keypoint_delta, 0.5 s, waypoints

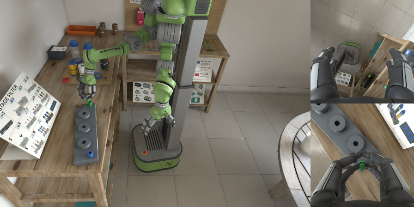R -368 833 920, -19 91 -37, -89 0 45, 0, tips 18 -6 146, 18 7 146, -18 13 147, -18 -14 147. L 74 743 634, 0 100 0, -91 0 -41, 126, tips 18 74 147, 18 -74 147, -18 -74 147, -18 74 147. Base. Camera 965, 5 68 73, 100 -8 0

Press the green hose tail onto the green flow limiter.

R500508499499500499499500499t500502499i500496498m500494498r500505498 L500500501 B500500500
